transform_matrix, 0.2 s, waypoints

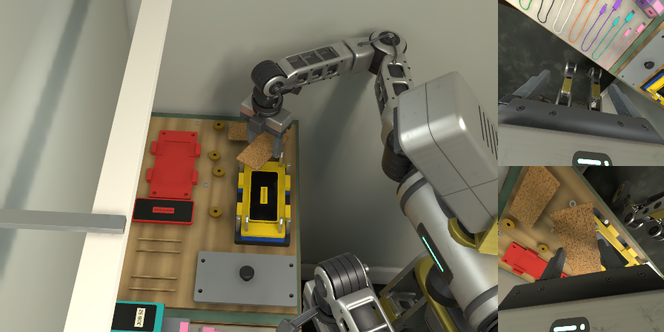R 249 -482 947, -1 0 -100, -59 81 0, 61. L 347 75 1076, 0 0 -100, 0 -100 0, 110. Base. Camera 655 486 2103, -23 -60 -76, -95 31 4
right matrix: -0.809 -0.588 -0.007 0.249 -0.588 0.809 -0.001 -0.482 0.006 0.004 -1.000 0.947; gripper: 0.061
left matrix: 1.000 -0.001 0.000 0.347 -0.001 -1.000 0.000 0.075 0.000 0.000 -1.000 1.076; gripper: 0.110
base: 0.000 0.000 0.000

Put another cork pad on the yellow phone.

right matrix: -0.705 -0.709 -0.007 0.259 -0.709 0.705 -0.003 -0.452 0.007 0.003 -1.000 0.950; gripper: 0.051
left matrix: 1.000 0.000 0.000 0.347 0.000 -1.000 0.000 0.075 0.000 0.000 -1.000 1.076
